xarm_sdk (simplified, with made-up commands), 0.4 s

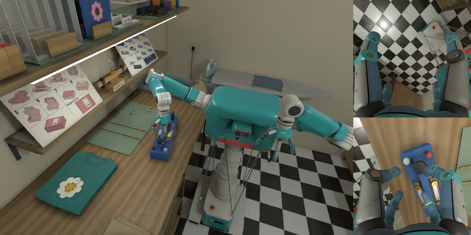R 314 -416 1027, 1 -1 -100, -83 -56 0, 56, tips 0 -35 123, 34 0 123, 0 34 123, -34 0 123. L 399 130 1164, 1 0 -100, 0 -100 0, 126, tips 0 73 123, 73 0 123, 0 -73 123, -73 0 123. Base. Camera 1153 -87 1773, -78 -23 -58, -31 95 4
right.set_servo_cartesian([313.5, -415.9, 1027.0, -179.9, -0.5, -55.9])
right.set_gripper_position(378)
right.move_thumb(0.0, -35.1, 123.0)
right.move_index(34.3, 0.0, 123.0)
right.move_middle(0.0, 34.5, 123.1)
right.move_ring(-34.3, 0.0, 122.7)
left.set_servo_cartesian([398.9, 129.9, 1164.4, -179.8, -0.4, 0.0])
left.set_gripper_position(850)
left.move_thumb(0.0, 72.7, 123.1)
left.move_index(72.8, 0.0, 123.1)
left.move_middle(0.0, -72.8, 123.1)
left.move_ring(-72.8, 0.0, 123.1)
base.move(0.0, 0.0, 0.0)

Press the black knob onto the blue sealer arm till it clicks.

right.set_servo_cartesian([314.2, -379.7, 1060.8, -180.1, -0.4, -55.9])
right.set_gripper_position(403)
right.move_thumb(0.0, -36.0, 123.0)
right.move_index(36.6, 0.0, 122.9)
right.move_middle(0.0, 37.0, 123.0)
right.move_ring(-36.8, 0.0, 122.6)
left.set_servo_cartesian([398.9, 130.3, 1164.3, -179.8, -0.4, 0.0])
base.move(-0.2, 0.0, 0.0)
